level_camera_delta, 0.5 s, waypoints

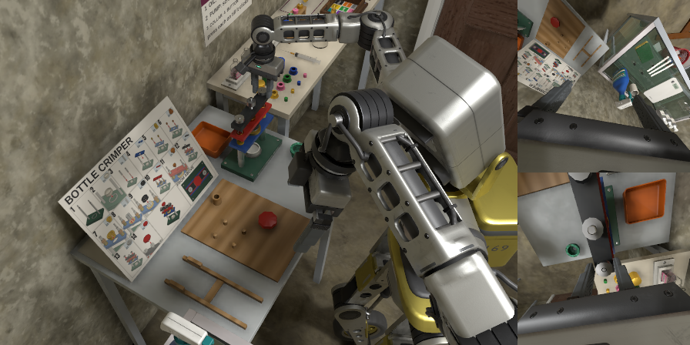R 8 947 1078, 0 100 0, -88 0 48, 35. L 59 603 415, -29 96 0, 3 1 -100, 110. Base. Camera 1953, 0 78 63, 100 0 0

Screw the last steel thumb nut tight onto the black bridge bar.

R500501500500375500500 L500500500 B500500500
